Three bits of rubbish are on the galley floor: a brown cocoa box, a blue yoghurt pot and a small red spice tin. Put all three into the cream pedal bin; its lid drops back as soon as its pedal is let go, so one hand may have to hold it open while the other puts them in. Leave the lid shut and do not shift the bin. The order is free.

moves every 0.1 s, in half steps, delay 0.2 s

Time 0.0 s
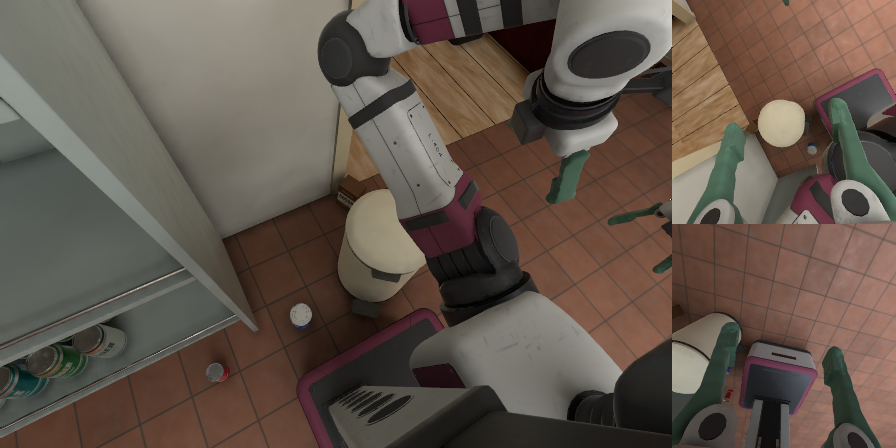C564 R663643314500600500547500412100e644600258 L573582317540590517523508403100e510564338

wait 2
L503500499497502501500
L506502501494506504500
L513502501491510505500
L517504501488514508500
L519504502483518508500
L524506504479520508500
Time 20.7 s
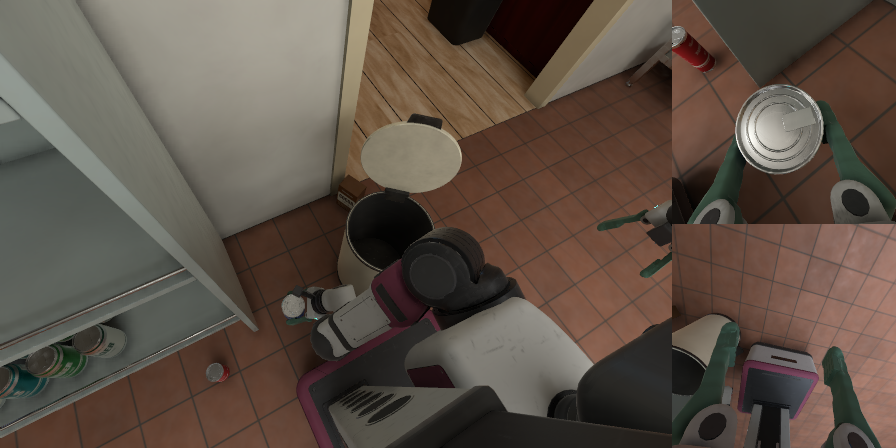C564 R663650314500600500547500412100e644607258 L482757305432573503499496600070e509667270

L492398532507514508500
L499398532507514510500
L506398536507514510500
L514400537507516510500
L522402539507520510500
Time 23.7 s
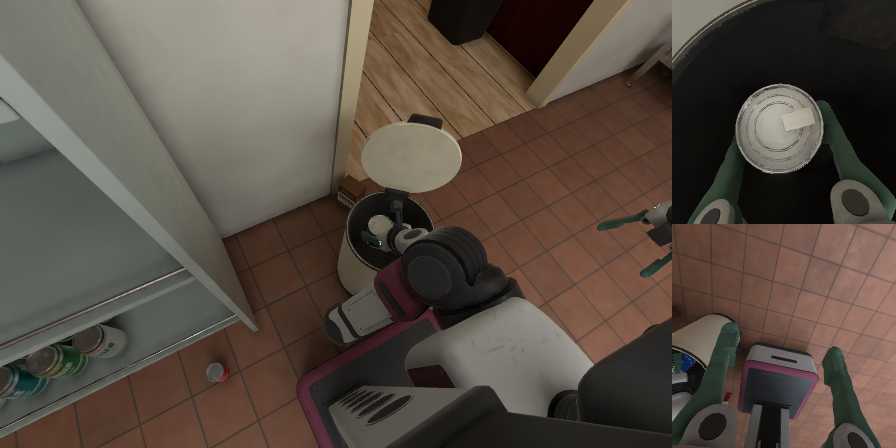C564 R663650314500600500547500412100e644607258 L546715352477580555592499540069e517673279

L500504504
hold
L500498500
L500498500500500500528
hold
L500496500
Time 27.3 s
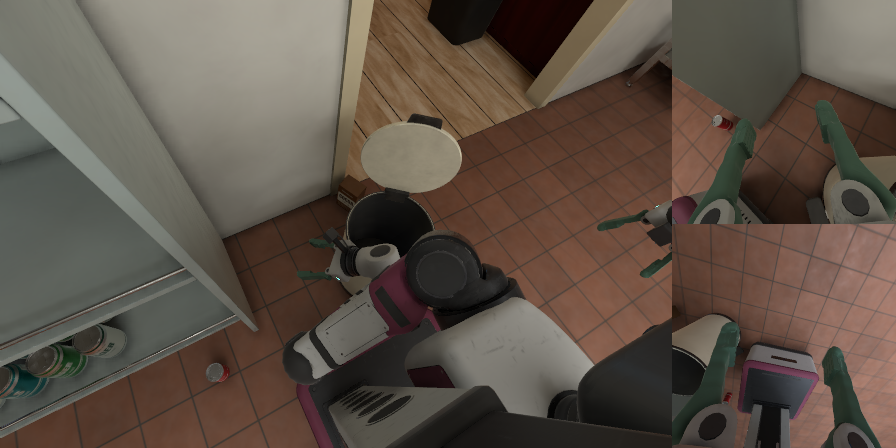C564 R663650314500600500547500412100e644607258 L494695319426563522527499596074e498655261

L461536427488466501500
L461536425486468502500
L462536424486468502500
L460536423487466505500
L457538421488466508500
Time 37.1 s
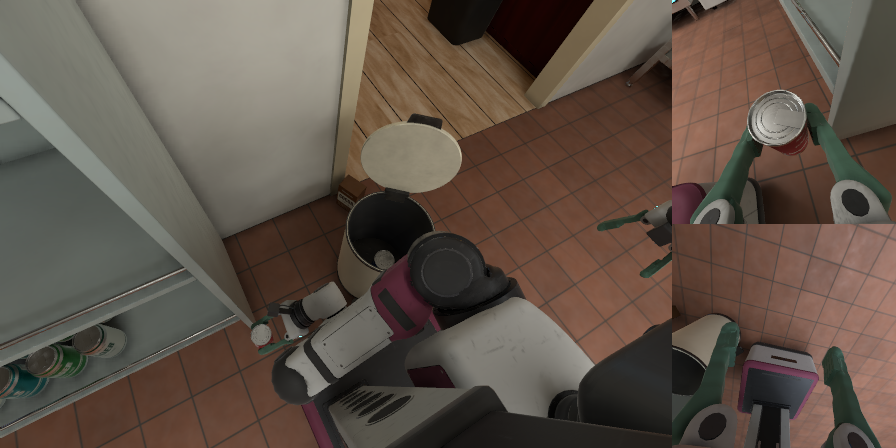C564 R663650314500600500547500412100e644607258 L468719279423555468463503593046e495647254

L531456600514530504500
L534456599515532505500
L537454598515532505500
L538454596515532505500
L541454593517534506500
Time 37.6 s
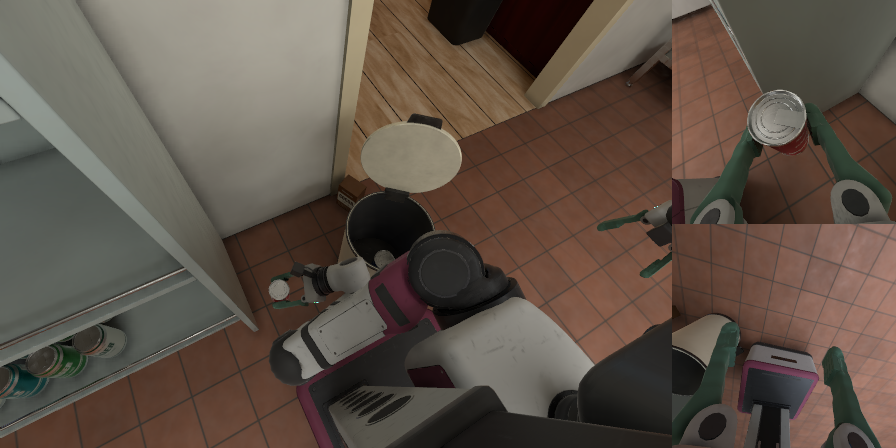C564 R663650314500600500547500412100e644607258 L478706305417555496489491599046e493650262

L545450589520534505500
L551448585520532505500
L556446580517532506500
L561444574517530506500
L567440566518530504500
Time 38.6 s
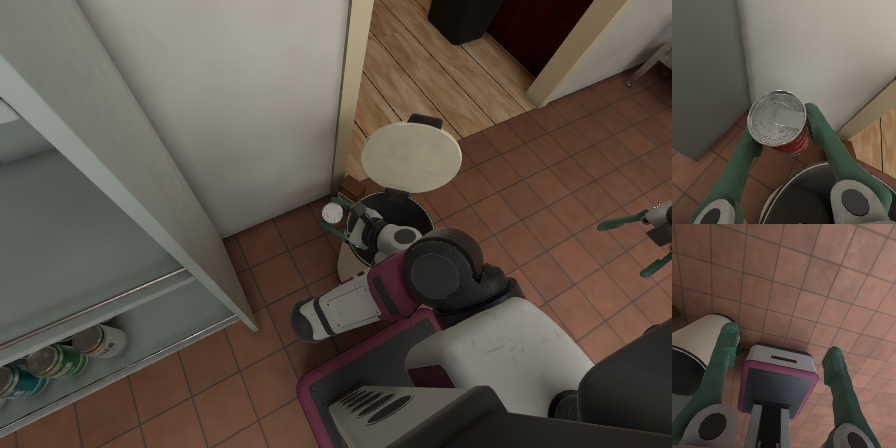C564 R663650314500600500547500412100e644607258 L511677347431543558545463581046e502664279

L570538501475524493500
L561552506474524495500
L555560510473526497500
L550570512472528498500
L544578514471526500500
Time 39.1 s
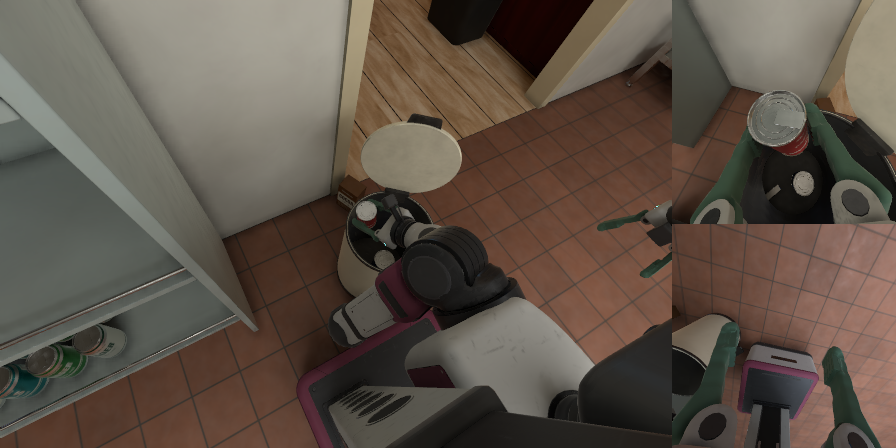C564 R663650314500600500547500412100e644607258 L532682348448559561561476575046e520674278

L538588513473524501500
L531592510476522500500
L519588506478518499500
L506576505483512499500
L499560506488506497500
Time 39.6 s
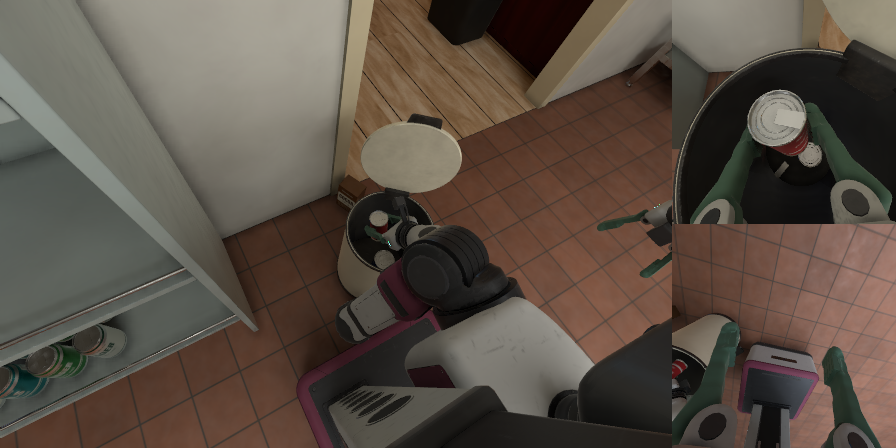C564 R663650314500600500547500412100e644607258 L544705352461574555578495563046e523676280

L496544505493504497500
L497522503
L497506501500500500500
hold
hold
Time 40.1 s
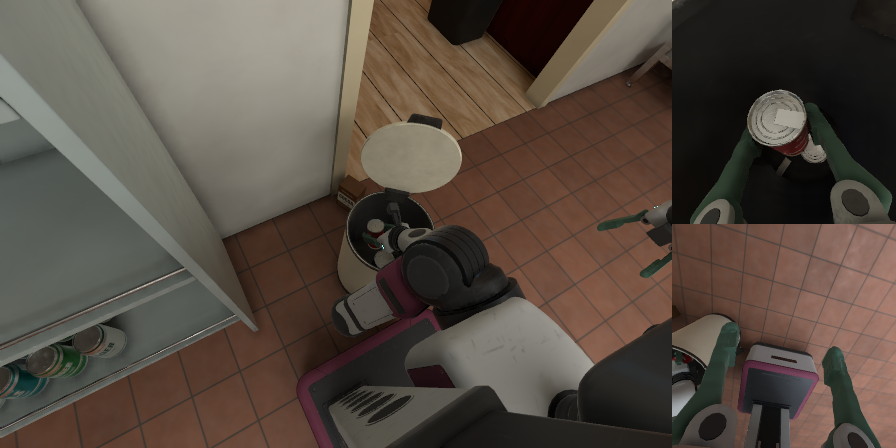C564 R663650314500600500547500412100e644607258 L544720353465579550582500558046e521675283

L501496498500500500530
hold
L500496500
L500494500
L504480495499502502500
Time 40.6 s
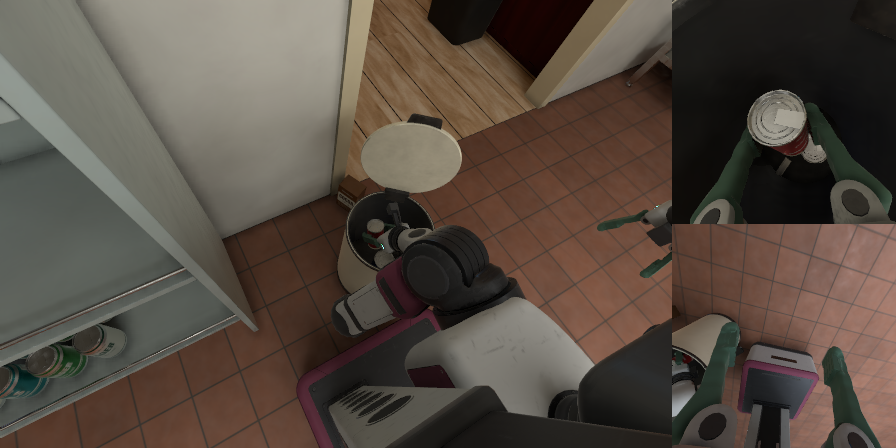C564 R663650314500600500547500412100e644607258 L544720353465579550582500558046e521675283

L508464488498506505500
L506444483494510508500
L499428482492516512500
L484418482492522518500
L468414483492524523500
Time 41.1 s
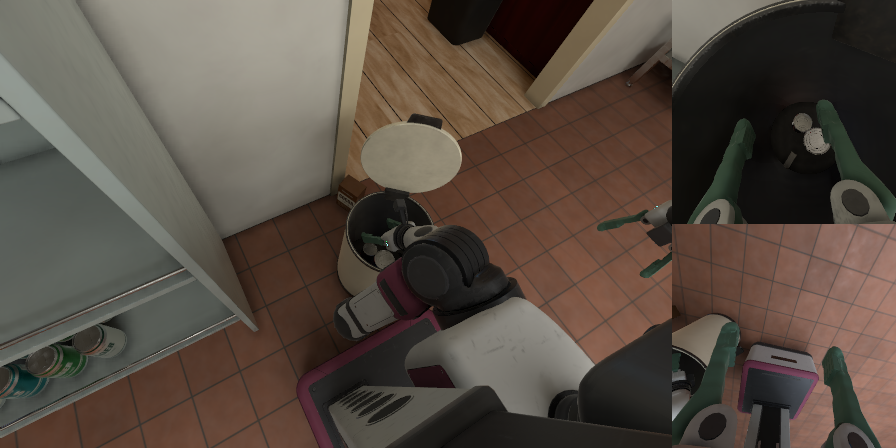C564 R663650314500600500547500412100e644607258 L545710350464579550585505552076e522676282

L447418500501522522500
L432430520512518521500
L430452538525512518500
L434470553533508510520
L439484558537508501500
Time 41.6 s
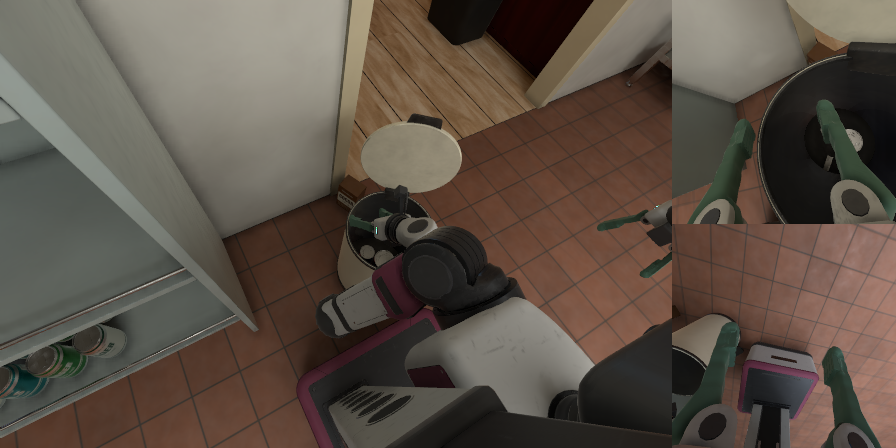C564 R663650314500600500547500412100e644607258 L532688351461570559591521536076e512671282

L446494557537510495500
L451500555533514491500
L452506553530518487500
L454510552527522484500
L462512551523526484500
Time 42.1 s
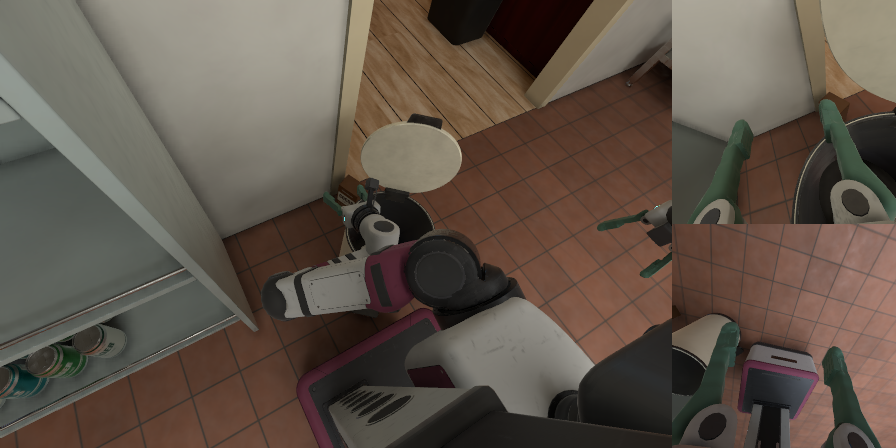C564 R663650314500600500547500412100e644607258 L517686367469548582595508531085e487650287

L471514548518530489500
L479514546514534493500
L490514542510536498500
L498514539506536501500
L506516536505536502500
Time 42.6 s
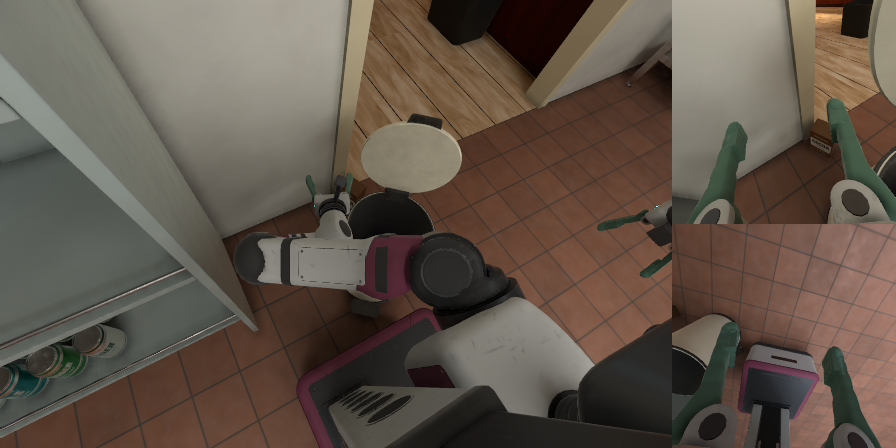C564 R663650314500600500547500412100e644607258 L509689380498533594600494504096e478631298

L511516534505536504500
L515516531502536505500
L518516528502536505500
L522518525500536504500
L523516522496534505500
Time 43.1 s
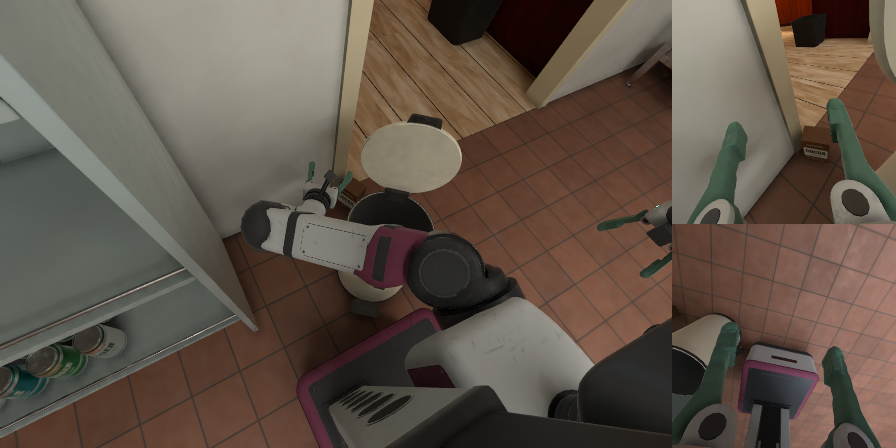C564 R663650314500600500547500412100e644607258 L511694390530529591595498469096e480627311

L521514516494530504500
L519512511494526504500
L518508508494522504500
L513506506495516502500
hold
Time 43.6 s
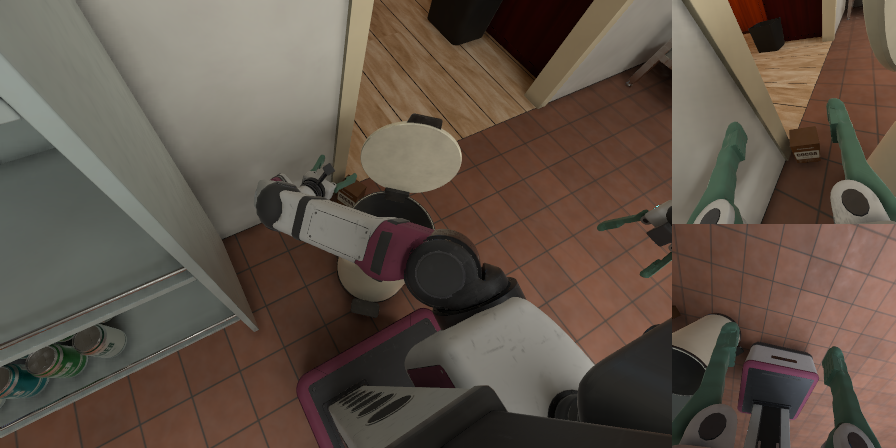C564 R663650314500600500547500412100e644607258 L517698395554533578582500443096e485628321

hold
L503500499
hold
L500500500
R500506500 L500504500
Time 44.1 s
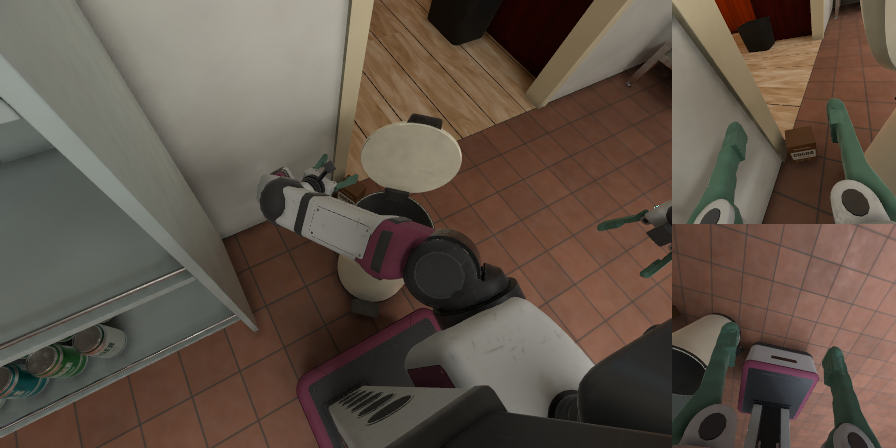C564 R663650314500600500547500412100e644607258 L518699395557535574579500439096e486628324

R500514500e500514500 L500514500e500514500
R500526500e500526500 L500526500e499524502
R500534500e500536500 L498536499e499534502
R501542498e500542500 L500544500e500542500
R501552498e500550500 L500550500e503550499
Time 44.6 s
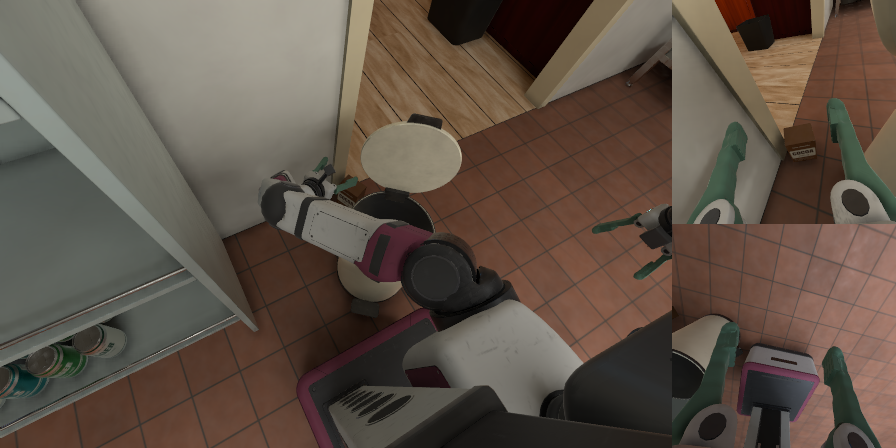C564 R663655314500600500547500412100e644610258 L518703395557535574579499439096e486631324

R500554500e500550500 L500552500e504552500
R500546500e500544500 L500546500e503544499
R500536500e500538500 L500536500e499536502
R500536500e500538500 L500536500e499534502
R500540500e500540500 L500540500e499538502
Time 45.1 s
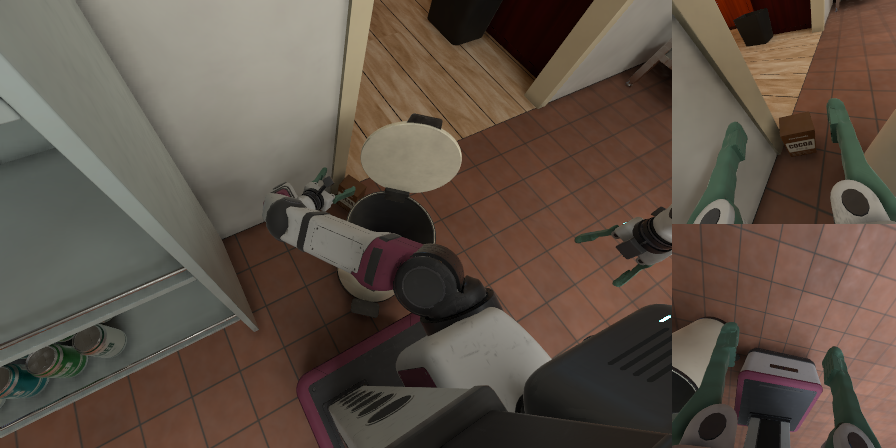C564 R663668314500600500547500412100e644623258 L518716395557534574579499439096e487645323

R500542500e500542500 L500542500e500540500
R500542500e500542500 L500542500e500540500
R500542500e500542500 L500542500e500540500
R500544500e500544500 L500544500e500542500
R500542500e500544500 L500542500e500542500
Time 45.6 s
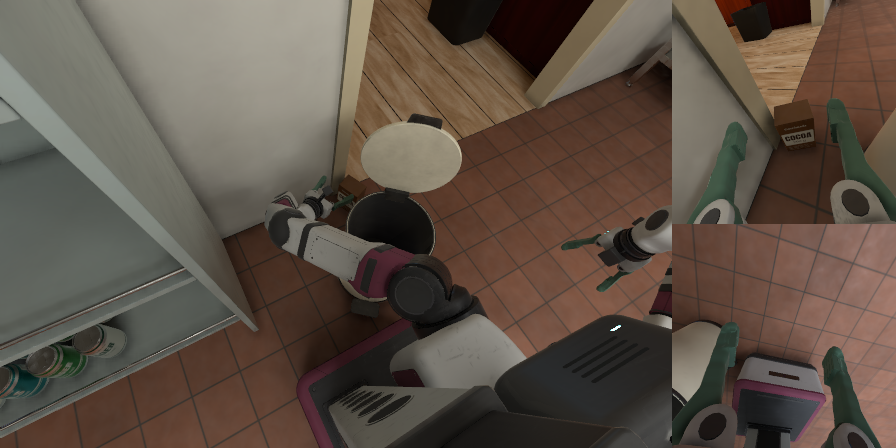C564 R663680314500600500547500412100e644635258 L518728395557535574579499439096e487656323

R500542500e500542500 L500542500e500540500
R500542500e500542500 L500542500e500540500
R500542500e500544500 L500542500e500540500
R500542500e500544500 L500542500e500540500
R501540498e500542500 L500540500e500540500
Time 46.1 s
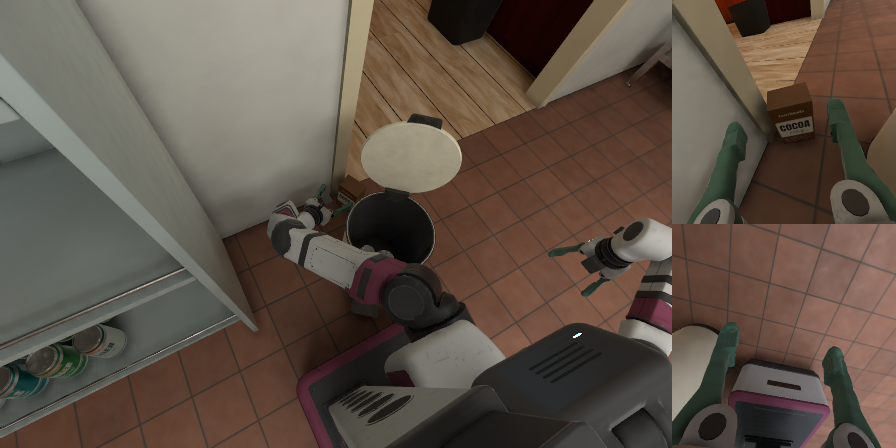C564 R663692314500600500547500412100e644647258 L518740395557535574579499439096e487668323

R501534498e500536500 L500534500e499534502
R500526500e500528500 L500526500e497524503
R500516500 L498516499
hold
L500500500
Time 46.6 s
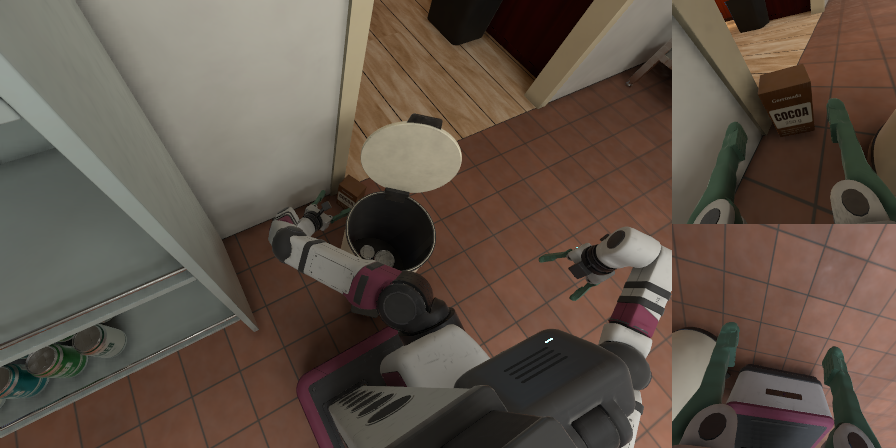C564 R663701314500600500547500412100e644657258 L518750395557535574579499439096e486678324

hold
hold
L509506509502500501504
L516514518503502499500
L520518524503502497500
L524518529503500497500
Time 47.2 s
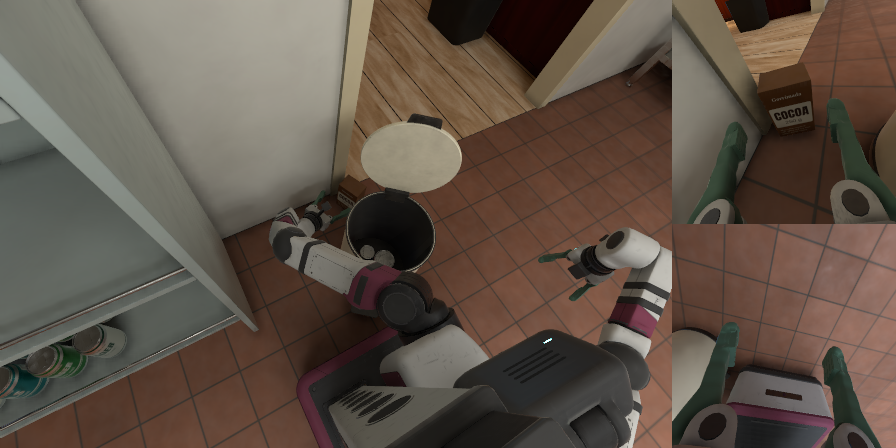C564 R663701314500600500547500412100e644658258 L519750396557534575579500439096e487680324

L529520533503500497500
L530520536503500497500
L528518535
L525514531
L523512528
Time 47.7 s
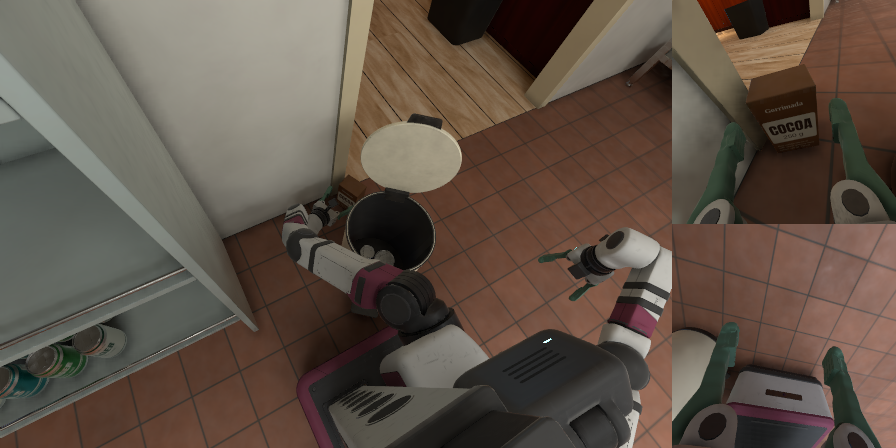C564 R663701314500600500547500412100e644658258 L526755404559530575578500438100e494690328

L518510524
L512506517
L508504512499500502460
L506502507502500501460
L503500503500500500460
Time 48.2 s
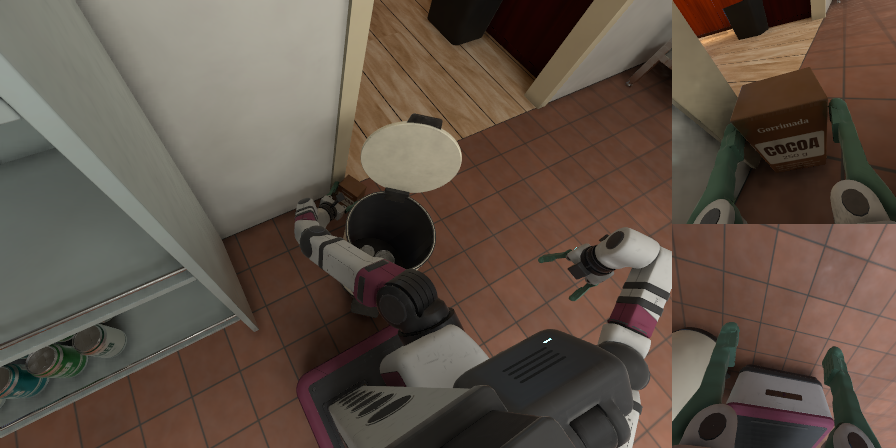C564 R663702314500600500547500412100e644658258 L532759411559529575579500438100e502695332

hold
L500500500500500500460
L500500500500500500490
L500500500500500500490
L500500500500500500490
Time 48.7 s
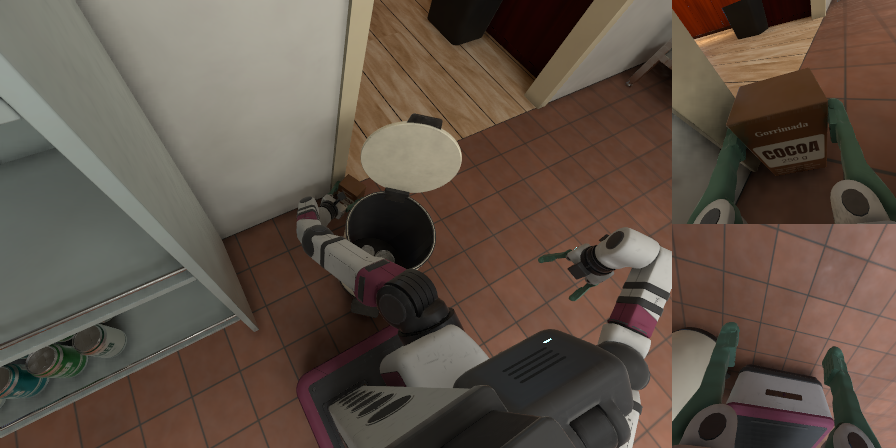C564 R663702314500600500547500412100e644658258 L533759412559530575578500438093e503695333

L500500500500500500490
L500500500500500500490
hold
hold
hold
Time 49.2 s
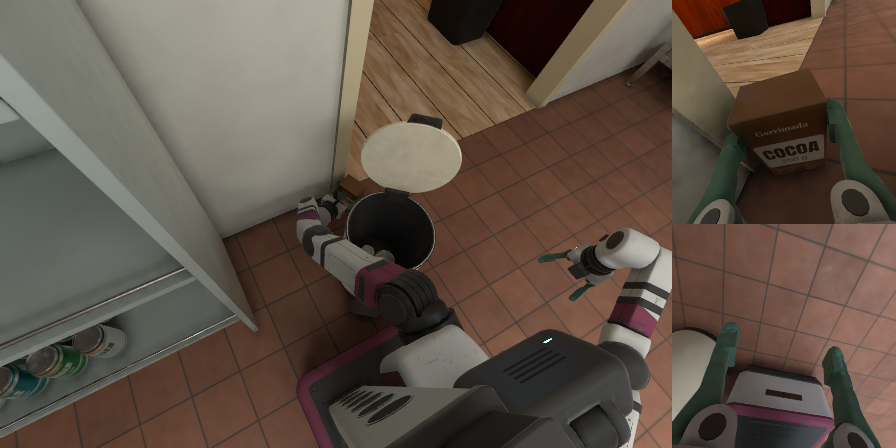C564 R663702314500600500547500412100e644658258 L533759412559530575578500438092e503695333

L495490496
L490482489502498501500
L485476480502496501500
L477476474501496498500
L466478465503496499500
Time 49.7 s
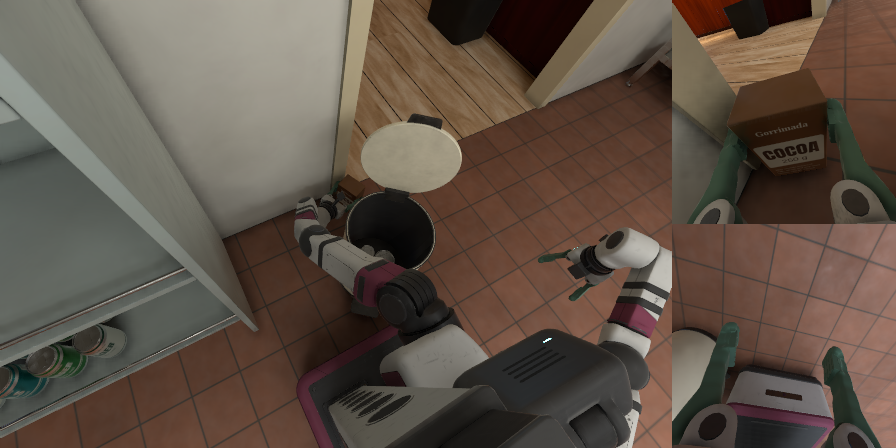C564 R663702314500600500547500412100e644658258 L531757411558530575579501439091e500693332

L457482459503494499500
L454484457503492499500
L451488458503494499500
L454492461503494499500
L459494468
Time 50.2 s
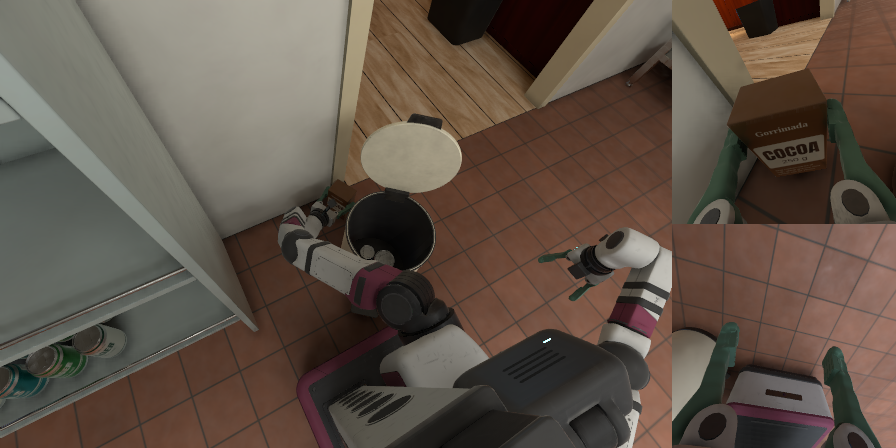C564 R663702314500600500547500412100e644658258 L521752401554529579583501444091e490686325

L467496476502496501500
L474498484500496500500
L486498492
hold
hold
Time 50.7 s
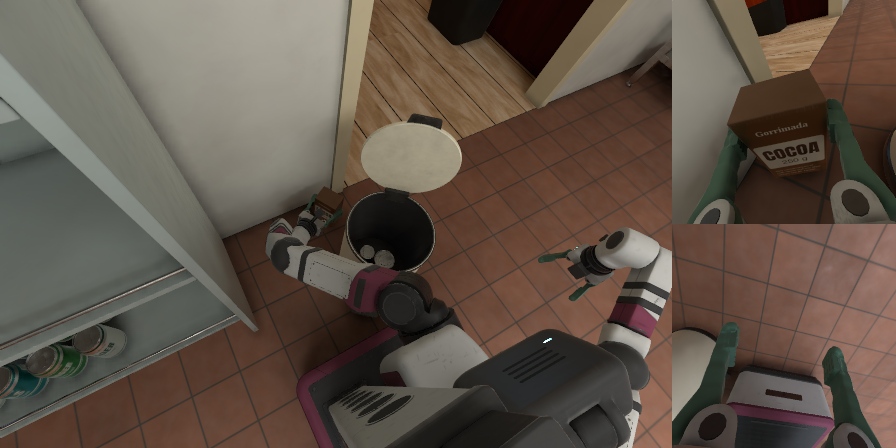C564 R663702314500600500547500412100e644658258 L511751393550528582585501448091e485683319

hold
R500496500 L500496500
R500490500e500490500 L500490500e500492500
R500480500e500480500 L500478500e501482498
R500472500e500472500 L500468500e501472498
R500464500e500464500 L500462500e501464498
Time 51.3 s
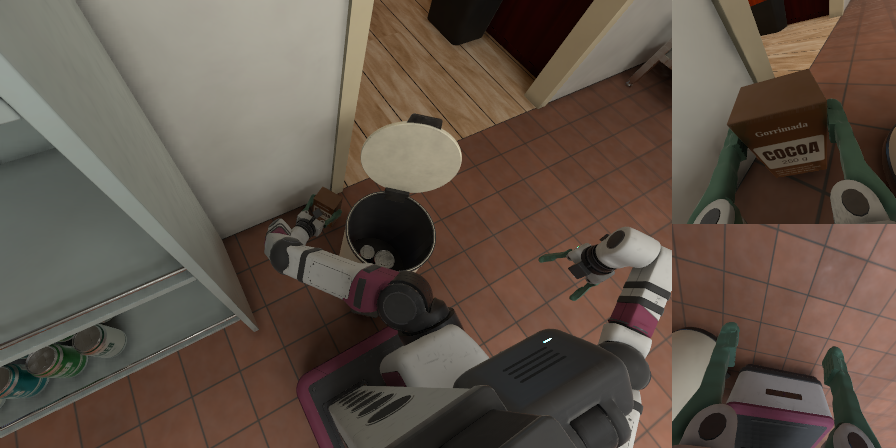C564 R663700314500600500547500412100e644657258 L510750393550529582585501448091e485682319

R500454500e500456500 L500454500e498456499
R500446500e500448500 L500444500e496448500
R500450500e500452500 L501446498e496450498
R501454498e500456500 L500452500e498456499
R500460500e500460500 L500460500503500499500e501464498
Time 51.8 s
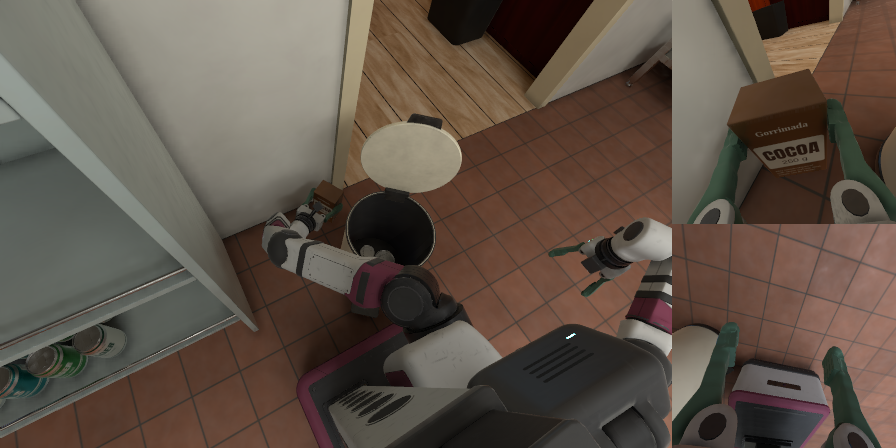C564 R663689314500600500547500412100e644646258 L510739393550529582585501448091e485671319

R500460500e500460500 L500460500e501464498
R500460500e500460500 L501458498e498458499
R500464500e500464500 L500462500e500462500
R501466498e500466500 L500464500500500500500e500464500
R500466500e500466500 L500464500e500464500
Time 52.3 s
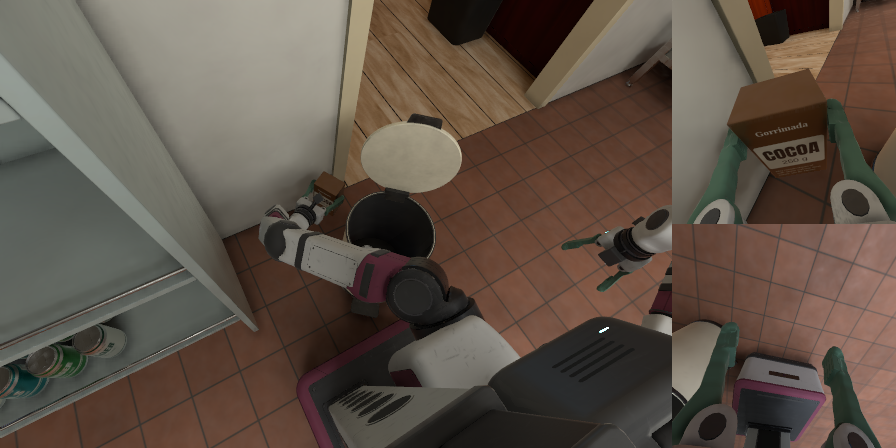C564 R663677314500600500547500412100e644634258 L510727393550528582585501448091e484659319

R500464500e500464500 L498462499e500462500
R500464500e500464500 L500462500e500464500
R501464498e500466500 L501464498e500464500
R501464498e500466500 L501464498e500466500
R500466500e500466500 L500464500e500466500
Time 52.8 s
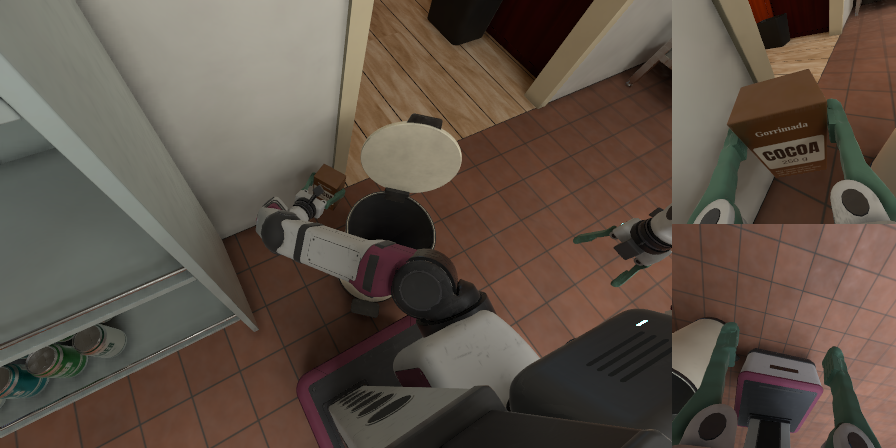C564 R663667314500600500547500412100e644624258 L510717393550528582585501448091e484649319

R500468500e500466500 L500466500e502468501
R500464500e500462500 L500462500e500462500
R500462500e500462500 L500460500e500462500
R501462498e500464500 L500460500e500462500
R501462498e500464500 L500462500e500462500
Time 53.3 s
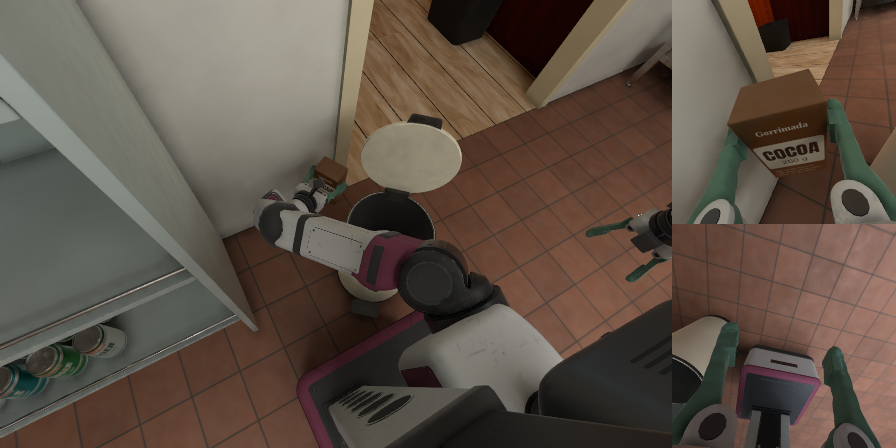C564 R663658314500600500547500412100e644614258 L510707393550528582585501448091e484639319

R500464500e500464500 L500464500e500464500
R500466500e500466500 L500464500e500466500
R500472500e500472500 L501470498e503470499
R501480498e500480500 L501478498e505480498
L498488499
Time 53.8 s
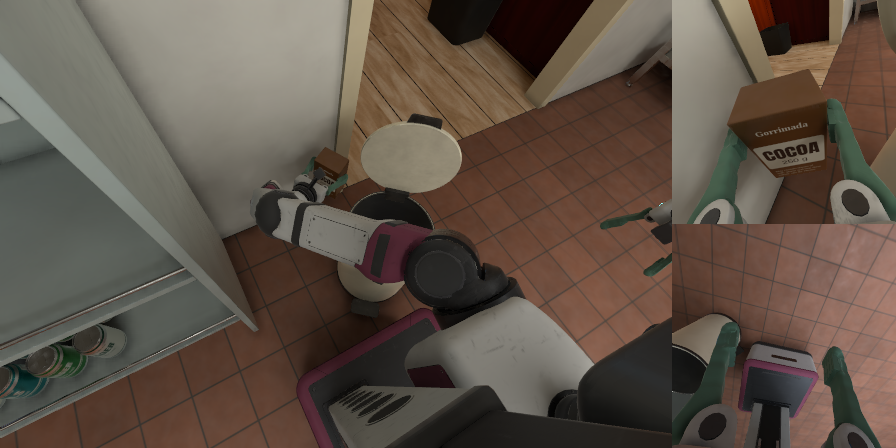C564 R663647314500600500547500412100e644604258 L510697393550528582585501448091e484629319

R500498500
L500498500
hold
hold
L498492495503496499500
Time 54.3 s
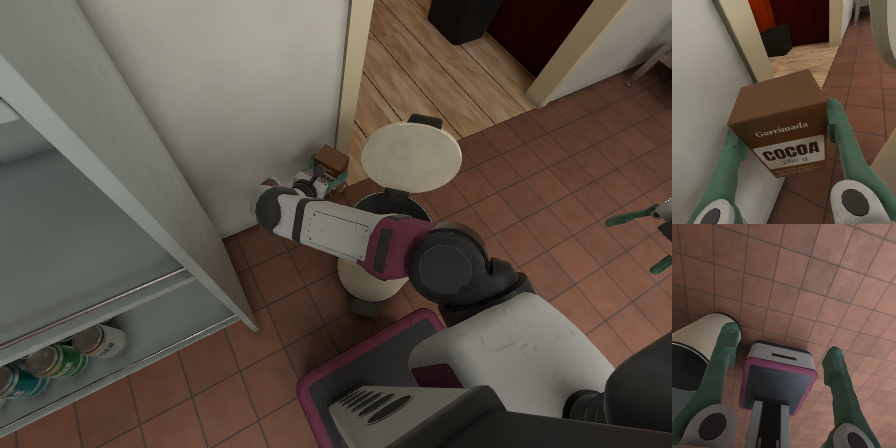C564 R663645314500600500547500412100e644601258 L510695393550528582585501448091e485627318

L496488489504490500500
L497484483505484498500
L497482479506480496500
L496478476507476494500
L495474472507474494500
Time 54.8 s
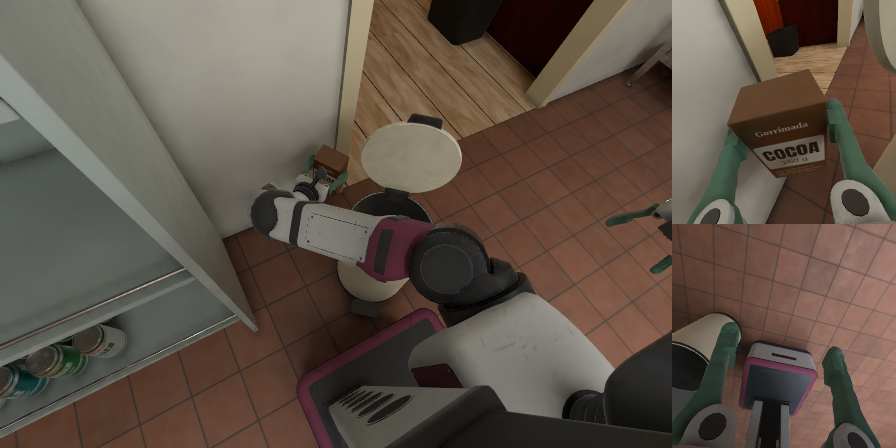C564 R663645314500600500547500412100e644601258 L510693391544526586589502454091e483626315

L494470469507470494500
L494468469510466493500
L494466469510466493500
L494462469509466495500
L497456468506464496500
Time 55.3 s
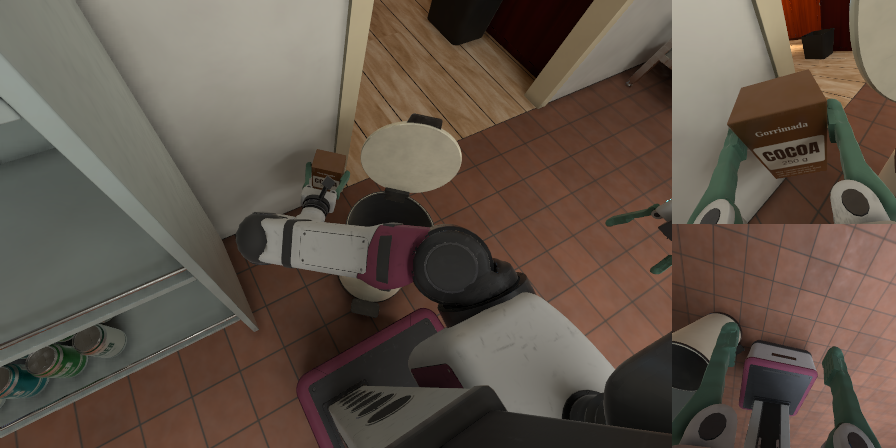C564 R663645314500600500547500412100e644601258 L508686383519519596598499481091e479626303

L501450468505464498500
L510438463504466502500
L523430455501468503500
L543438445496482505500
L562450436490498507500
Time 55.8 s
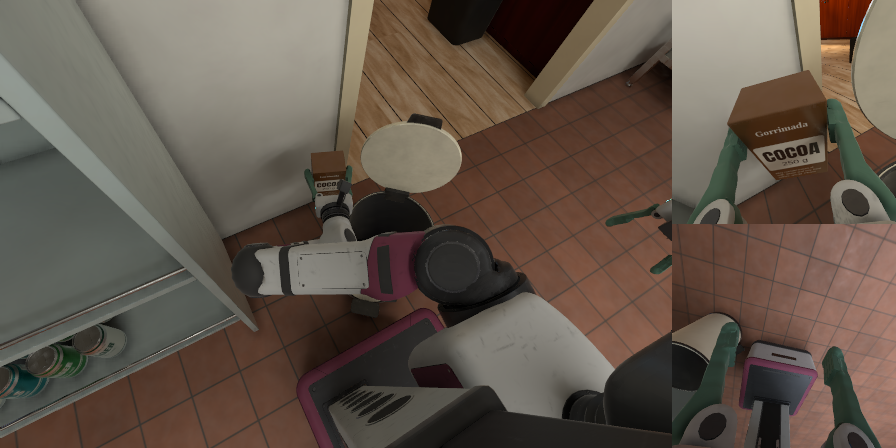C564 R663645314500600500547500412100e644601258 L508673374485516598599497515091e478629291

L576462438490514508500
L587474445490528507500
L590486457491534505500
L587494469493538501500
L578502478494538495500
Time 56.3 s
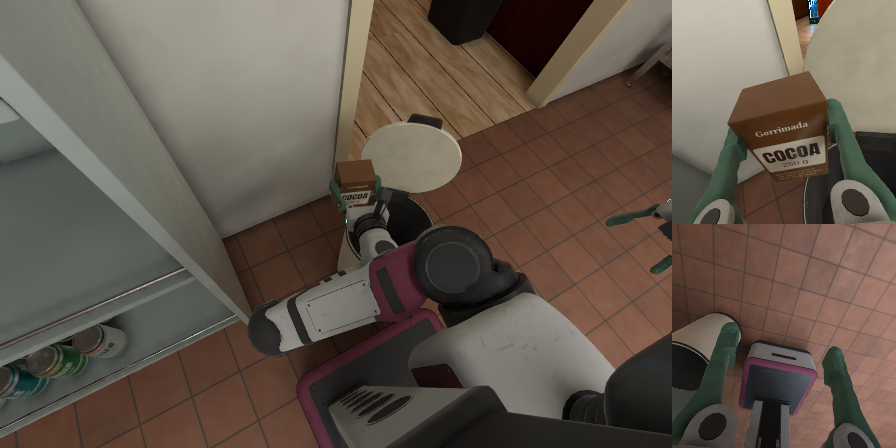C564 R663645314500600500547500412100e644601258 L525661357485524596599505515091e487639268

L568514485490536489500
L558528489485532484500
L546538490481528483500
L534550487477524483500
L524562487472520485500
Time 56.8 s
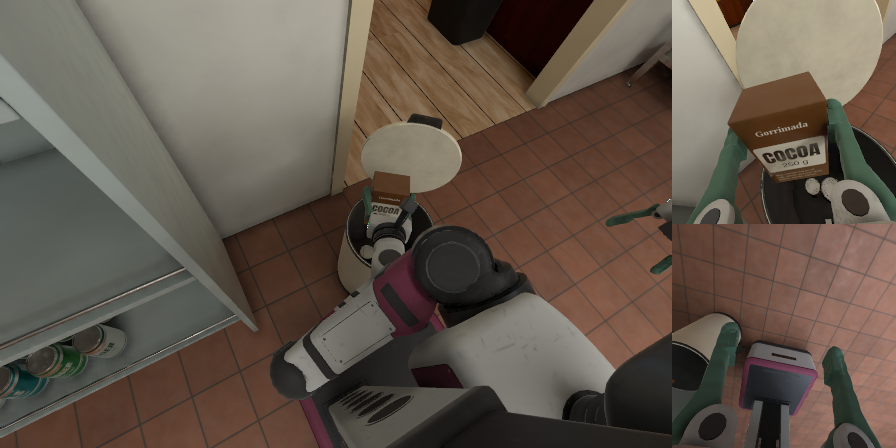C564 R663645314500600500547500412100e644601258 L544664351516533593599498483091e495643256

L508578482468514494500
L497592479466510502500
L494594480466506511500
L494592484470504517500
L503582493473500521500
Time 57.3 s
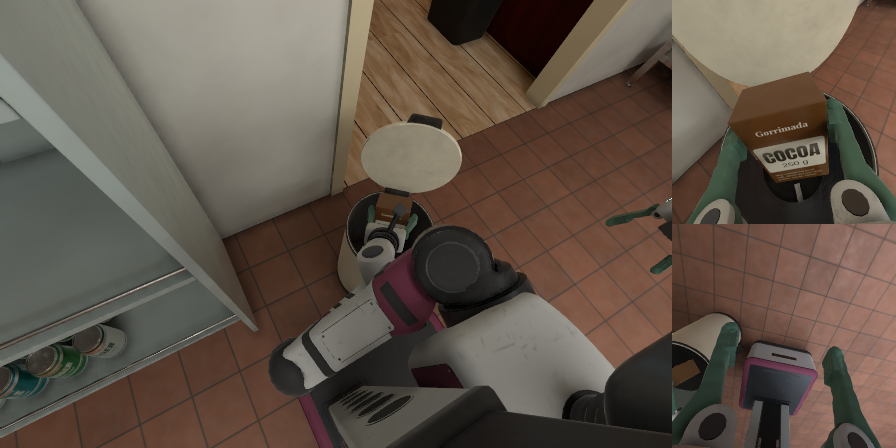C564 R663645314500600500547500412100e644601258 L549683347534555577594482471091e494643257

L511570505476498520500
L517560516483496519500
L518550524489494515500
L516536523495494511500
L513524519499494508500
